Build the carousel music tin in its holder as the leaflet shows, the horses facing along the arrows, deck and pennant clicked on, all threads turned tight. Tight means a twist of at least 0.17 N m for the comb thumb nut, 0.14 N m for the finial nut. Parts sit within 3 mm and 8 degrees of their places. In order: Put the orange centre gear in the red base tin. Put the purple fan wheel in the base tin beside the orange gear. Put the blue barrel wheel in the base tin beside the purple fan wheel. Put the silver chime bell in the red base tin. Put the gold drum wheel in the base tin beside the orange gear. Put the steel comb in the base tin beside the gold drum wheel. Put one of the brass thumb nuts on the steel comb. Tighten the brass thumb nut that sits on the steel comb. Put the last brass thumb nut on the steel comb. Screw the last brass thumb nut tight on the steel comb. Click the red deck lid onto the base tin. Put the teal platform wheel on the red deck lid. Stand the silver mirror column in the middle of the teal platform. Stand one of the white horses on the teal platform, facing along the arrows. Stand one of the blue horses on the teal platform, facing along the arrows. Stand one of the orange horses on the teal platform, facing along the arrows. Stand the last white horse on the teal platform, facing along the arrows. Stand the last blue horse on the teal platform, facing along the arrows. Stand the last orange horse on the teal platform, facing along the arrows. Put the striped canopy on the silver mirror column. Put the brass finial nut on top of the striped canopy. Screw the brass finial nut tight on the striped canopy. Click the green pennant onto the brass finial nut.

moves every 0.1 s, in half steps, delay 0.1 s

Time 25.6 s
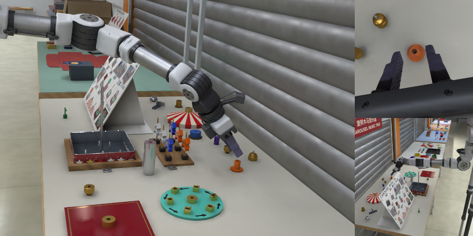C518 R552610523555582516528500404036e441537554

R515546504
R519534506
R514520502
R508508502
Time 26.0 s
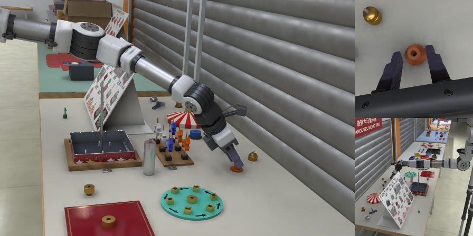C518 R554619524554582517528501404036e442543548

hold
hold
R500500500
R500500500500500500464
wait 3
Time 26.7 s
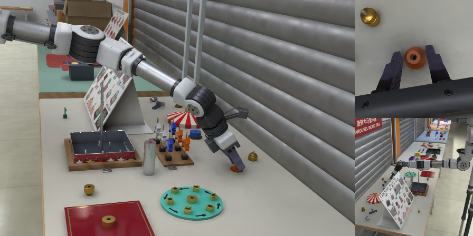C518 R555620524554582517528501404036e443544547

hold
hold
hold
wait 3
R500490500
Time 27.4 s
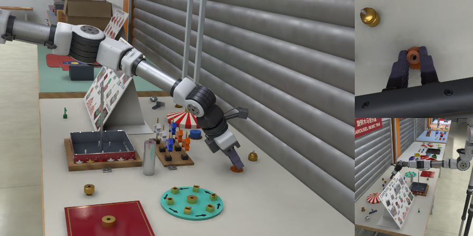C518 R555620524554582517528501404017e443544547

R496476501
R483450501500496500500
R466432503500492500500
R446416505501488498500
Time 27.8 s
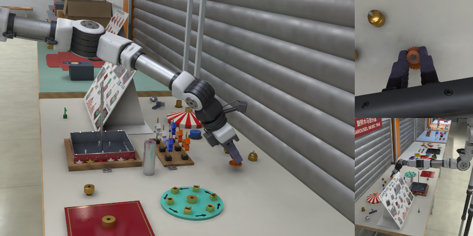C518 R553614524554582518530501405017e442541550

R429414506501484498500
R416416509500482500500
R409424511500482500500e469440562
R402432513499482502500e463448562
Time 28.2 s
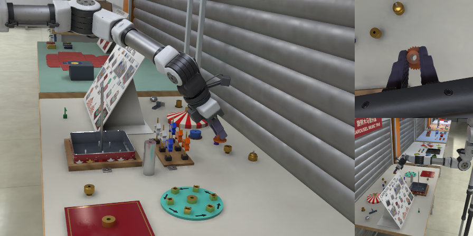C518 R539596525554581523540500408017e438527563

R400438514499482502500
R396440515500484500500
R393446517500486500500
R391448516499488502500
